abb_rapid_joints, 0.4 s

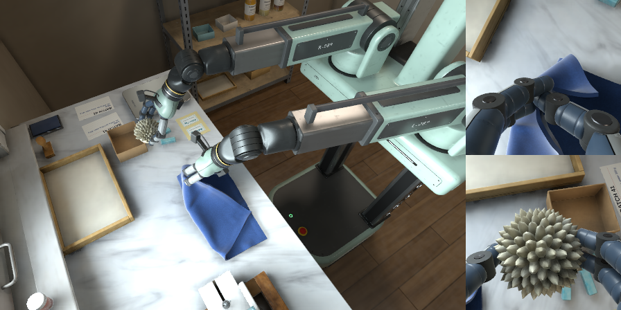R joints 8 92 121 -6 -57 92, 719 -288 142, 55 -16 -82, -17 -98 8, 64, tips 0 -45 145, 12 36 146, -12 37 146. L joints -16 90 139 22 -61 28, 677 -99 129, 37 -45 -81, -91 -35 -22, 0, tips 0 -2 143, 12 1 146, -12 -14 145. Torso joints 715. Camera 808 304 810, -31 -48 -82, -85 52 2
T_ROB_R: MoveAbsJ [8.2,91.9,120.8,-5.8,-57.3,92.1], vmax, fine, tool0;
T_ROB_R: g_MoveTo 64.4;
T_ROB_R: Set_thumb [0.0,-44.9,145.2];
T_ROB_R: Set_index [11.5,36.0,146.2];
T_ROB_R: Set_middle [-11.5,37.3,146.5];
T_ROB_L: MoveAbsJ [-16.5,90.3,139.5,22.1,-61.4,27.7], vmax, fine, tool0;
T_ROB_L: g_MoveTo 0.0;
T_ROB_L: Set_thumb [0.0,-1.8,142.8];
T_ROB_L: Set_index [11.5,1.1,146.1];
T_ROB_L: Set_middle [-11.5,-14.0,144.6];
Set_torso [715.0];

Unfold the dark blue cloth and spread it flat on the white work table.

T_ROB_R: g_MoveTo 49.5;
T_ROB_R: Set_thumb [0.0,-31.4,143.8];
T_ROB_R: Set_index [11.5,24.7,144.4];
T_ROB_R: Set_middle [-11.5,25.2,144.8];
T_ROB_L: MoveAbsJ [-15.5,86.1,220.9,21.3,-56.6,26.0], vmax, fine, tool0;
T_ROB_L: Set_thumb [0.0,-22.2,128.4];
T_ROB_L: Set_index [11.5,20.9,134.4];
T_ROB_L: Set_middle [-11.5,0.7,138.3];
